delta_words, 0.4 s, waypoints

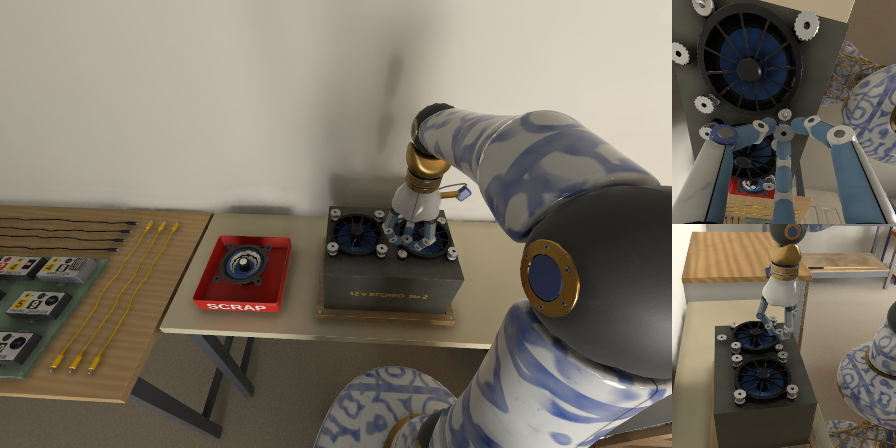R 150 468 400, 0 100 0, -37 0 -93, 19, tips 0 -18 146, 16 9 146, -14 8 146. Base. Camera 711, 0 73 69, 100 0 0

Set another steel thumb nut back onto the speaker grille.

R down 25 near 2 tipaway 0 close 15t500510496i487493494m513493493 B500500500
